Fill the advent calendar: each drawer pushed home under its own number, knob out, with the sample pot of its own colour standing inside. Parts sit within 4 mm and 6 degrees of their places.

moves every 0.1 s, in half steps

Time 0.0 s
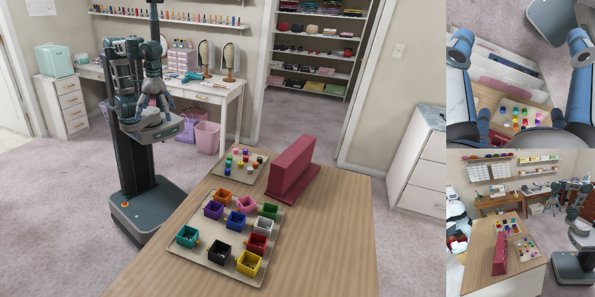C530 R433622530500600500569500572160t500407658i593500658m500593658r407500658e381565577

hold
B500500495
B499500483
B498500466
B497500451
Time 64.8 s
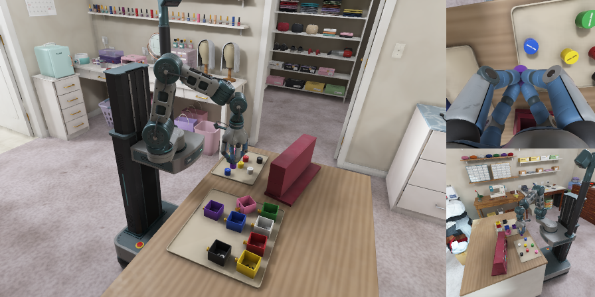C530 R521661496500600501597500525009t500486659i515500658m500514659r486500658e456566499

R459510379498494500500
R459510379
R459510379498496500500e487512476
R459510379498496500500
R457510379498496500500
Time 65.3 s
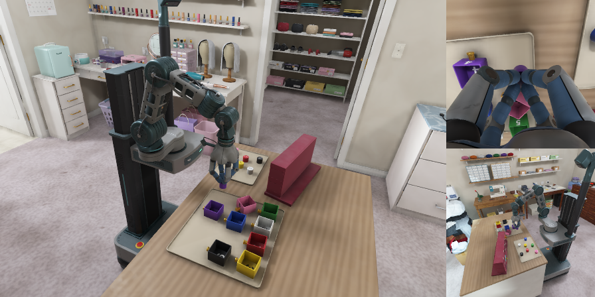C530 R510664464500600501596500529009t500486659i515500658m500514659r486500658e451567493

R464510384498496500500
R465510392498496500500
R472508417498496500500
R482504446
R495502477
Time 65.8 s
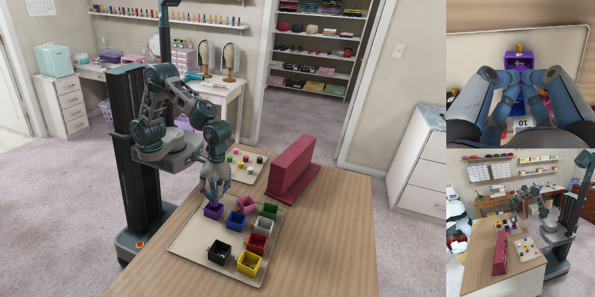C530 R503666442500600500595500532009t500486659i515500658m500514659r486500658e452570484

R499500494
hold
hold
hold
R502512500
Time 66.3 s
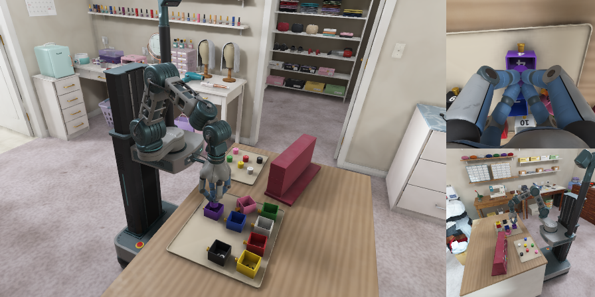C530 R503666441500600500595500532009t500486659i515500658m500514659r486500658e452570484

R504526499
R504534499
R502534500
R500530500
R500526500
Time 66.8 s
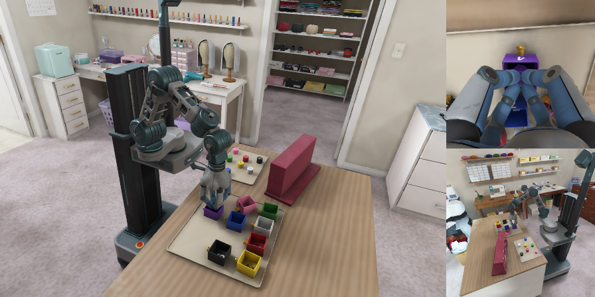C530 R503674441500600500595500532009t500486659i515500658m500514659r486500658e456572481

R500518500
R500512500t500507496m500489495
Rt500504497i493500496m500493496r506500497
Rt500499498i500500498m500500497r499500498
Rt500496499i504500499m500504498r495500499
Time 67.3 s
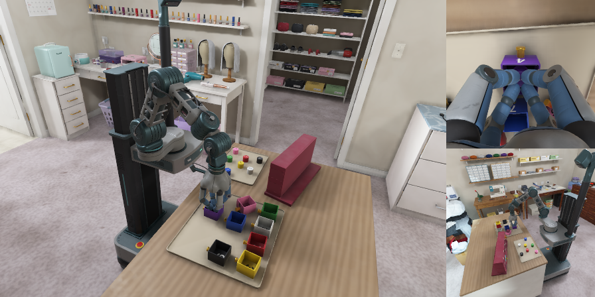C530 R504676441500600500595500532010t500485657i515500657m500514657r485500657e456573480

Rt500495500i505500500m500505500r495500500
Rm500505501
hold
Ri501500500
hold
hold
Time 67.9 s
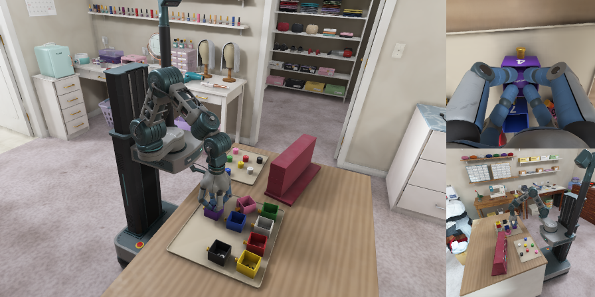C530 R503676441500600500595500532019t500481658i519500658m500519657r481500657e456573480

R500492500
R500484502502498498500
R495476505499498496500
R483472508497500494500t500495500i506500500m500506500r494500500
R456484520494500487500t500483500i518500500m500518500r482500500
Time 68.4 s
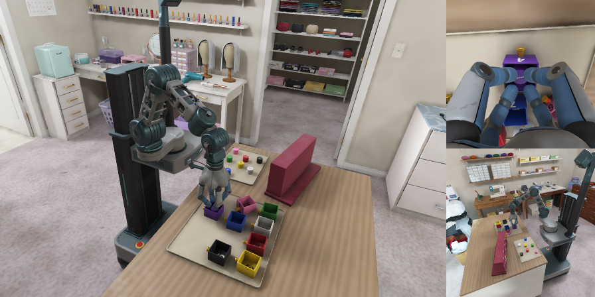C530 R502672442502600499595498532021t500480658i520500657m500520658r480500658e452571483

R436500533491500479500t500472500i529500500m500529500r471500500
R434506533489500479500t500471500i532500500m500532500r467500500
R453506525492500483500t500478500
R478506513m500513499
hold
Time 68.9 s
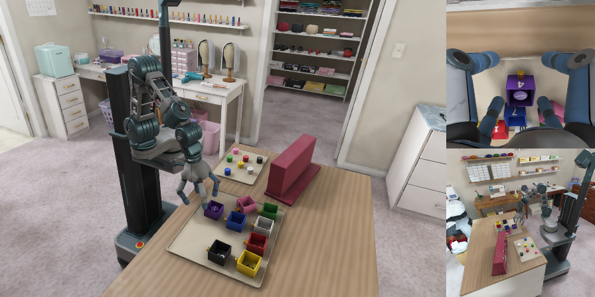C530 R489673448517598492593486533090t500445658i554500658m500555658r445500658e435566493

R500500500
R500500500500500500500m500501500
Ri501500500
hold
R500508500
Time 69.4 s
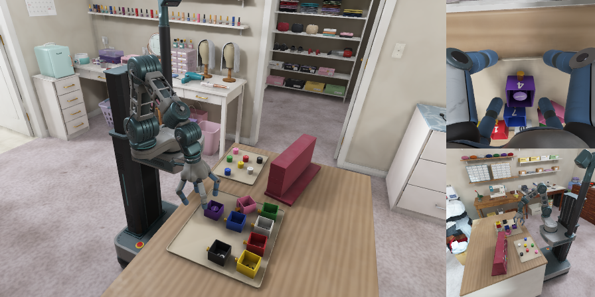C530 R489673448517598492593486533094t500444658i556500658m500557657r443500658e435566493

R500524500500502500500
R500534500
R500532500e509512489
R500520500
R498508500
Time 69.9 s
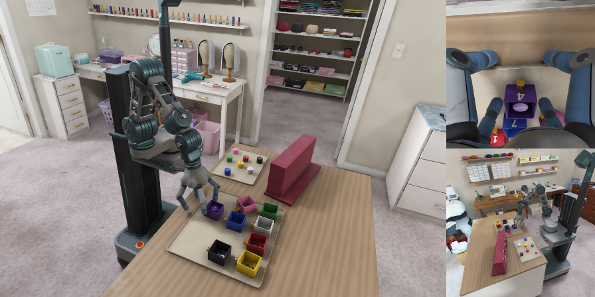C530 R489680448517598492594486532094t500444658i556500658m500557657r443500658e438568491

hold
hold
Rt500505500i490500500m500490500r510500500
hold
Ri495500500m500495500r505500500
